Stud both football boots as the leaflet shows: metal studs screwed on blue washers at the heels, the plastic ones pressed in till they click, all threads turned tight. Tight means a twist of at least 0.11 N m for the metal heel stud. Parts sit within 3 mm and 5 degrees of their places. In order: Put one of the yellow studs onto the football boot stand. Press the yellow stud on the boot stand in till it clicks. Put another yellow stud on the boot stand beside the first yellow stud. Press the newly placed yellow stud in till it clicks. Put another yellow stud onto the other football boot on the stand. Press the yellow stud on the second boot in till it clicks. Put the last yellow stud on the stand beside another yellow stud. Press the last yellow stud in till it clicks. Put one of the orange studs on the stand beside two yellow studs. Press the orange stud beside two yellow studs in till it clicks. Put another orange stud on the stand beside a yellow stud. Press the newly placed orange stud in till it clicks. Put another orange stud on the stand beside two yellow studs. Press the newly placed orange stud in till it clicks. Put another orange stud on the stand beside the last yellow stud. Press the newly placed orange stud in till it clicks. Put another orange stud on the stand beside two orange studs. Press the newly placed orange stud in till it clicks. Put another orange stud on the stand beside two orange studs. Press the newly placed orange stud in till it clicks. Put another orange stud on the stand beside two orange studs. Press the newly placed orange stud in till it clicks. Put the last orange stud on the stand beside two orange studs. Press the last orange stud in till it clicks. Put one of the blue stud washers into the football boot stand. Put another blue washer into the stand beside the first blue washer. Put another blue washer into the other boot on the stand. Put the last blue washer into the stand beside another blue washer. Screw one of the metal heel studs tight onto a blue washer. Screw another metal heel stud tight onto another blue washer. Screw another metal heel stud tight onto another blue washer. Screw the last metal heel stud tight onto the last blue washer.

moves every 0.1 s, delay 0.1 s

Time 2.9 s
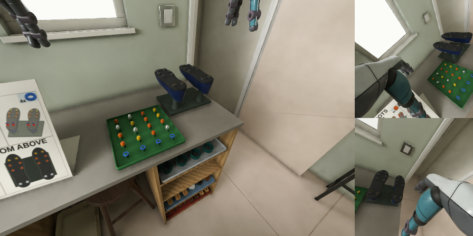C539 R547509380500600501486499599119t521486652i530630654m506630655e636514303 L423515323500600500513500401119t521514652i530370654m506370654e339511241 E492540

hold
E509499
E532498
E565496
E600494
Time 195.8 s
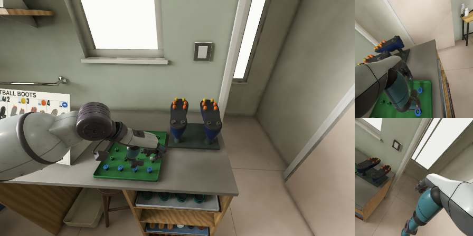C536 R612510303500600501504499600119t521486652i530630654m506630655e671537224 L472611333500600500410500457019t524469633i525414635m508446593e347570274 E503536

L500520500t500499500i500501500m500499500
L499519500t500498499i500502499m500499500
L499516500t501493498i501506498m500500497
L500512500t500501500i500500501m500501500
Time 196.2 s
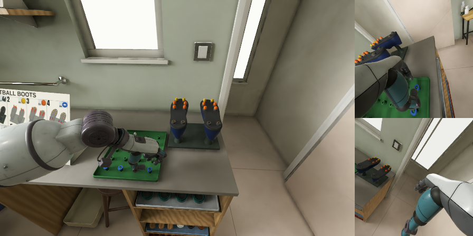C536 R612510303500600501504499600119t521486652i530630654m506630655e671537224 L472618334500600500410500457017t524467633i526416635m508445593e347572273 E503536

L500509500t500497499i500504499m500501499
L500506500t499504501i499497501m500500502
L500503500t500502501
hold
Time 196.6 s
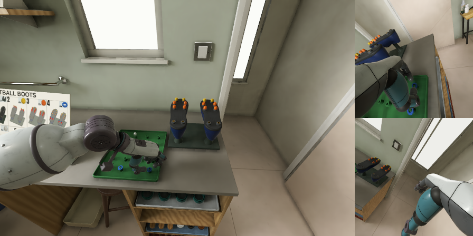C536 R612510303500600501504499600119t521486652i530630654m506630655e671537224 L472622334500600500410500457012t524464632i526419634m508446592e347574272 E503536

Li500499501
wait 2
Lt500497500i500503500
Lt500495500i501505500
Li501505500
Li501505500
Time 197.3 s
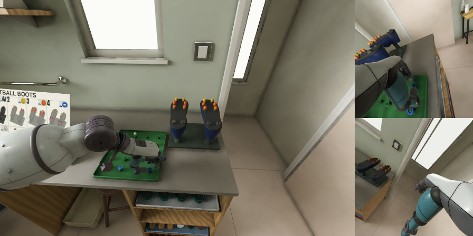C536 R612510303500600501504499600119t521486652i530630654m506630655e671537224 L472622334500600500410500457012t524464633i526419635m508446593e347574272 E503536

Li500505500
Lt500499500i500505500
Lt500498500i501505500
Lt500497500i501505500
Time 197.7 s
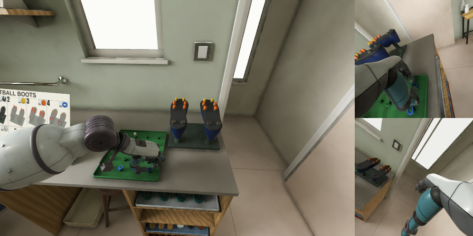C536 R612510303500600501504499600119t521486652i530630654m506630655e671537224 L472622334500600500410500457006t524461633i527426636m508446593e347574272 E503536

Lt500496500i501505500
Lt500500499i500501500
Lt500498498i500502498m500500499
Lt500497498i500503498m500501496
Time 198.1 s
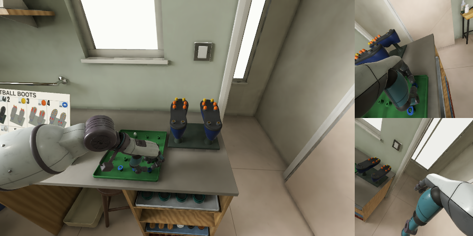C536 R612510303500600501504499600119t521486652i530630654m506630655e671537224 L472622334500600500410500457003t524461634i527429636m508446593e347574272 E503536

Li500503498
Lt500495499i500504498m500500496
Li501504498m500500496
Lm500500496
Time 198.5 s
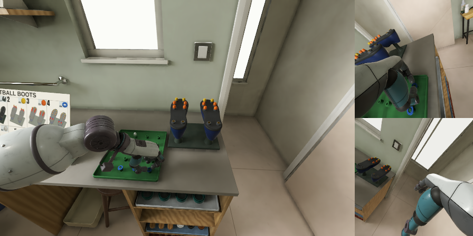C536 R612510303500600501504499600119t521486652i530630654m506630655e671537224 L472622334500600500410500457003t524460634i527428636m509446588e347574272 E503536

hold
Lm500500496
hold
hold
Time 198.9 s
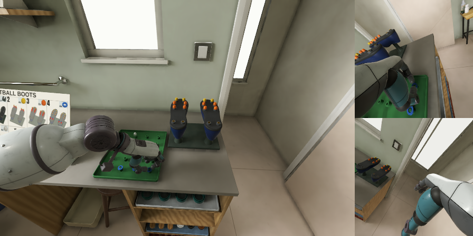C536 R612510303500600501504499600119t521486652i530630654m506630655e671537224 L472622334500600500410500457003t524460634i527428636m509446583e347574272 E503536

Lm500499498
hold
L500499500
L500495500
L501489500
L501484500
